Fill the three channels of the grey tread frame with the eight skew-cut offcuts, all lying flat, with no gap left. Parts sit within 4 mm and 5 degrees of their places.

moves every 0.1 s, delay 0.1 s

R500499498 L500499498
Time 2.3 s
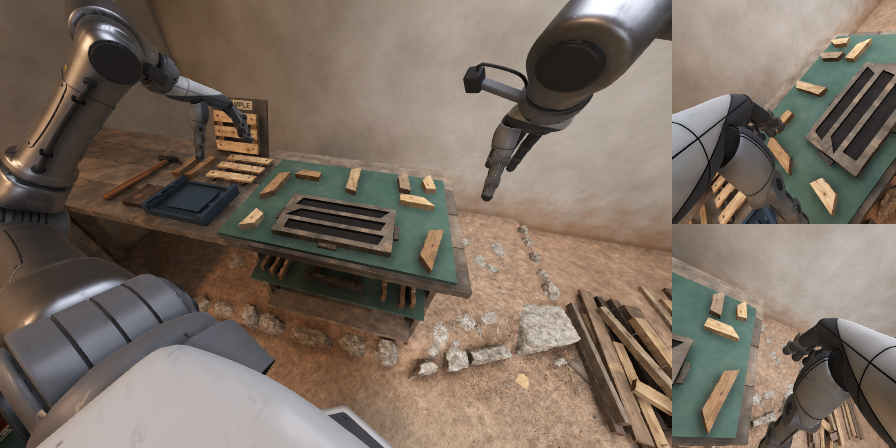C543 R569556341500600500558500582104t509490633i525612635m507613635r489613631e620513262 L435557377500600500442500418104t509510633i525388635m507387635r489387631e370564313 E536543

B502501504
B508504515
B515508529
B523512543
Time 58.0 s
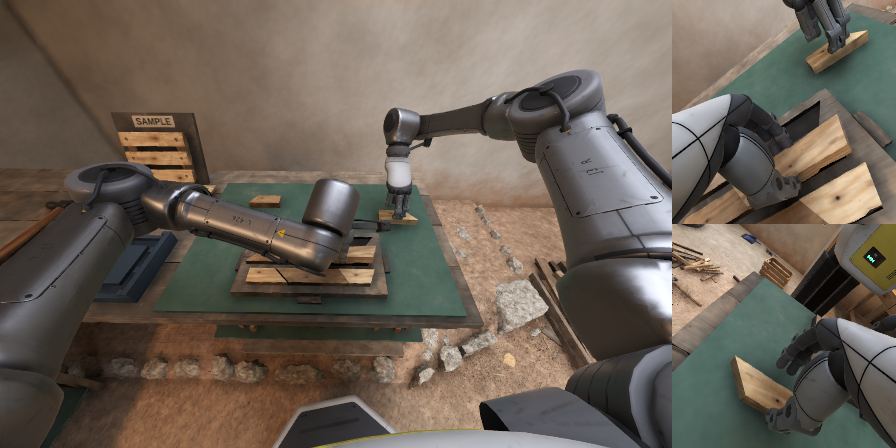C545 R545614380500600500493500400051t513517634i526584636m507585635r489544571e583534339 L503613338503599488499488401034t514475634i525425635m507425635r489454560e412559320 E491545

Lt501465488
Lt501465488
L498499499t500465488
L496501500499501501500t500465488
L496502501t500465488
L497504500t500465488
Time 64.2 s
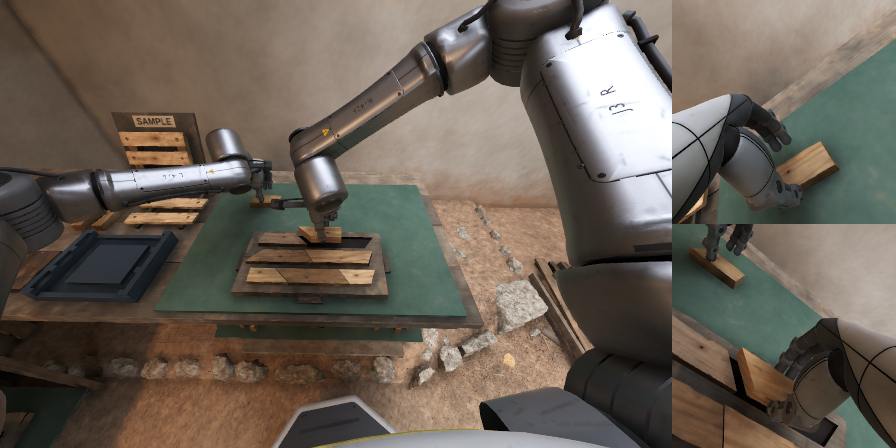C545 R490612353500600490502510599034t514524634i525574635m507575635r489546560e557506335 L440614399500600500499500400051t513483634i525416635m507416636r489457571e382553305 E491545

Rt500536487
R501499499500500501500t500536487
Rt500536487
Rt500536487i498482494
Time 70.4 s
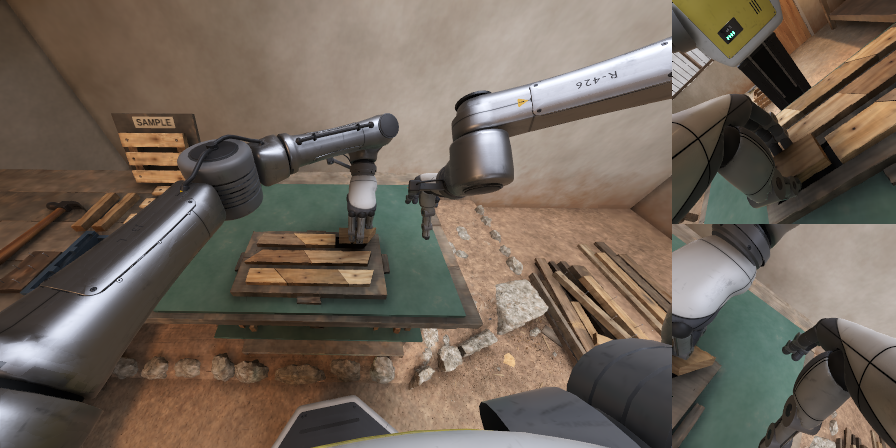C545 R549596352500600500502500600104t509490633i526612635m507612635r489543571e618499302 L512613353503599485503514599034t514475634i525425635m507425635r489453560e457553324 E491545

Lt501465488
L499499497t501465488
Lt501465488i499517495
Lt501465488
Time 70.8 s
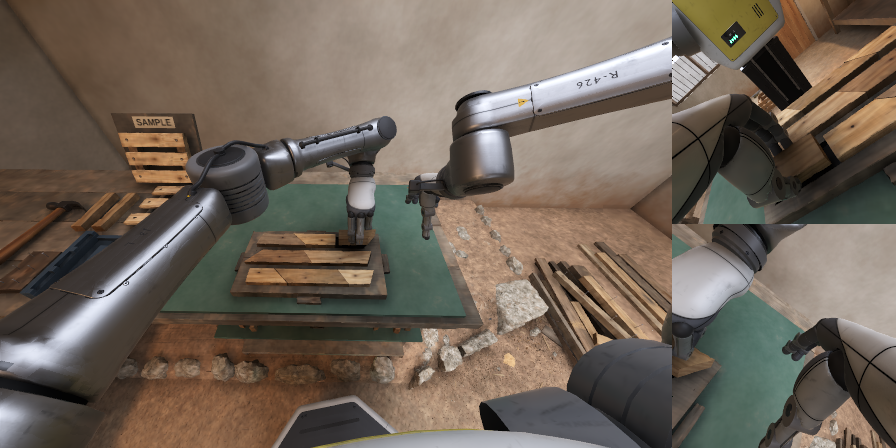C545 R549596352500600500502500600104t509490633i526612635m507612635r489543571e618499302 L512613353503599485503515599034t514475634i525425635m507425635r489453560e457553324 E491545

Lt501465488
R498499499 L498499498t501464488
Lt501464488
Lt501464488
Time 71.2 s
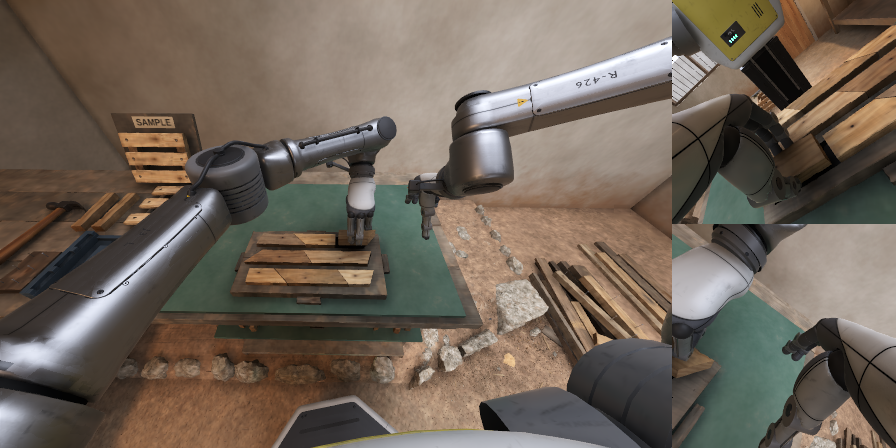C545 R548596352500600500502500600104t509490633i526612635m507612635r489543571e618499303 L511613352503599485503515599034t514475634i526425635m507425635r489453560e456553324 E491545

R499499499 Lt501464488
Lt501464488
Lt501464488
L496500498500500499500t501464488
L494501498499499498500t501464488
L494503498499499498500t501464487
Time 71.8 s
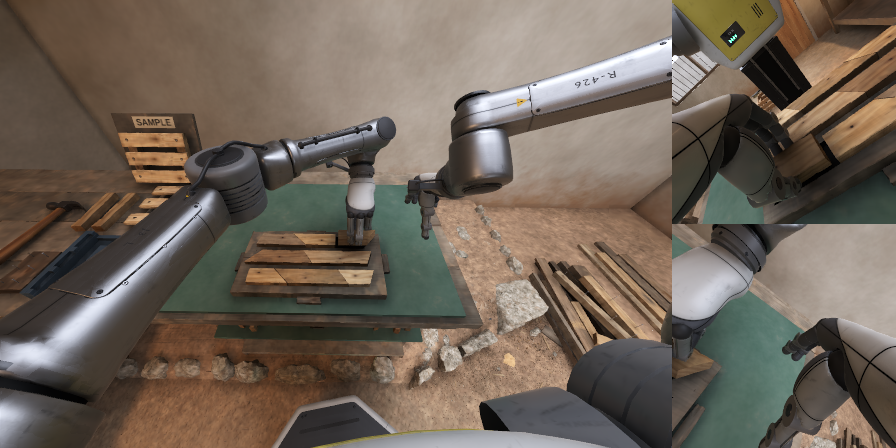C545 R548596352500600500502500600104t509490633i526612635m507612635r489543571e618499303 L511614352504599485503515599034t514475634i526425635m507426635r489453560e454554324 E491545

L496504498t501464487
L497503499t501464488
L496500501t501464488
L497500501501500502500t501464487
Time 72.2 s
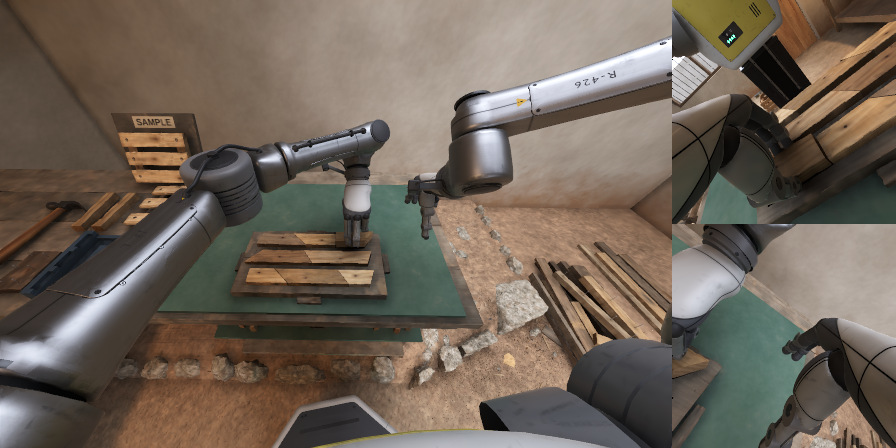C545 R548596352500600500502500600104t509490633i526612635m507612635r489543571e618499303 L509615353505599484502516599034t514475634i526425635m507426635r489453560e454555324 E491545

L499501499502501505500t501464487
L500502497504501504500t501465487
L499502496507500502500t500471491i498513497m499516494
L498502496506500500500t500489498i499505499m500506498e491495502
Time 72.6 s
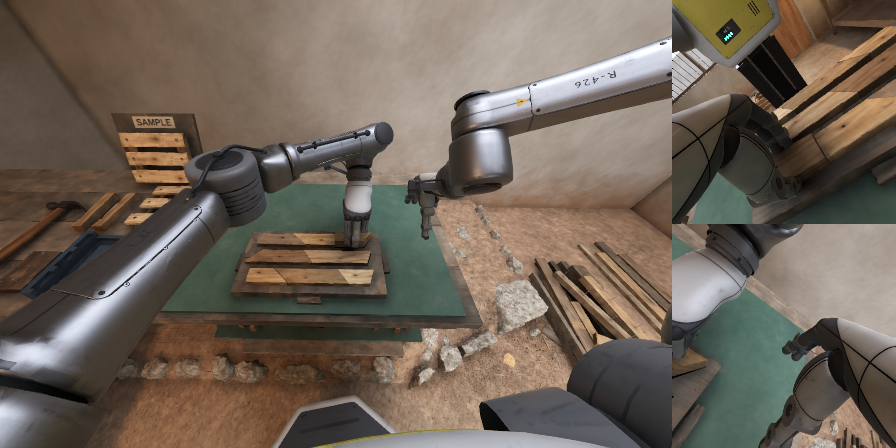C545 R548596352500600500502500600104t509490633i526612635m507612635r489543571e618499303 L509616353500599488502512599034t514475634i526425635m507425635r489453560e453554324 E491545

L499502497504500499500t500501500i500499500m500500501
L500501497m500499500
L501502498i500499500
L501501499t500500499i500499500m500499499
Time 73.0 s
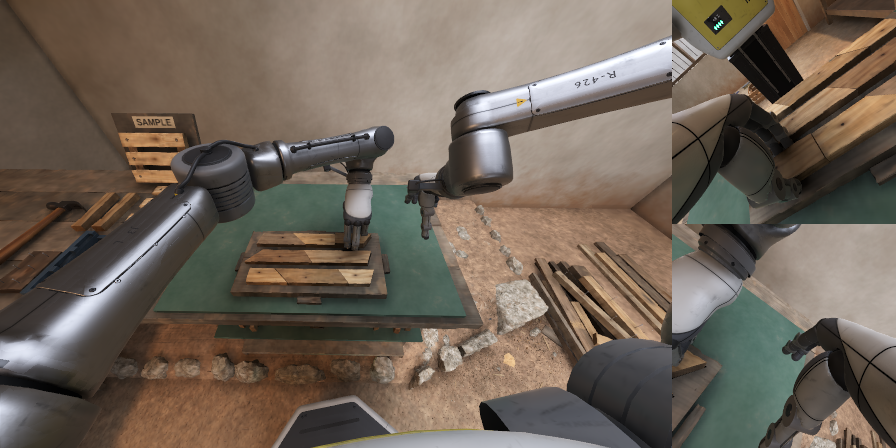C545 R548596352500600500502500600104t509490633i526612635m507612635r489543571e618499303 L509617352501600493502507600038t514478634i526424635m507424636r489453560e451553324 E491545

L500500500t500502500i500498500m500498500
Lt500503500i500497500m500497500
Lt499504500m500497500
hold
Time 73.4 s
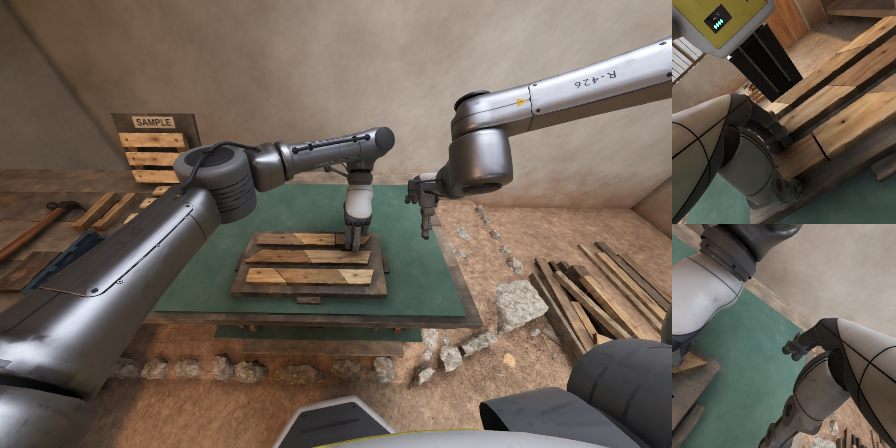C545 R548596352500600500502500600104t509490633i526612635m507612635r489543571e618499303 L510618353501600493502507600041t514479634i526421635m507421636r489453560e452553324 E491545

Li500501500
Lm500499500
L499497498
L499494498
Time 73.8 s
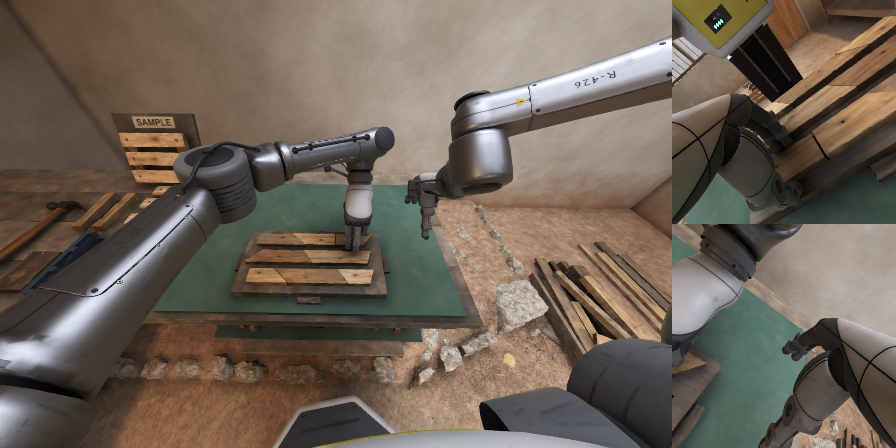C545 R548596352500600500502500600104t509490633i526612635m507612635r489543571e618499303 L509618353501600493502507600044t513481634i526421635m507420635r489453560e451553324 E491545

L499486499t500500501
L499479499t500498500r500502505
L493481498504500501500t500497500r500501506
L485488497507500501500t500499500i500497500m500498500r500501506
